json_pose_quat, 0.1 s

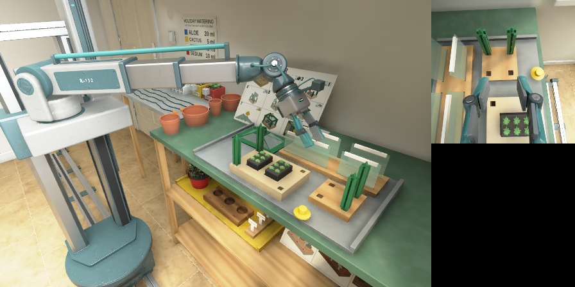R 779 475 1008, 66 0 -75, 0 -100 0, 42. Base. Camera 1058 -111 1343, -67 56 -49, 66 75 -4
{"arm": {"position": [0.779, 0.475, 1.008], "rotation": [0.001, 0.936, 0.002, 0.351], "gripper": 0.042}, "base": [0.000, 0.000, 0.000]}

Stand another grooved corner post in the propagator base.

{"arm": {"position": [0.846, 0.464, 1.008], "rotation": [-0.002, 0.935, 0.001, 0.355], "gripper": 0.045}}
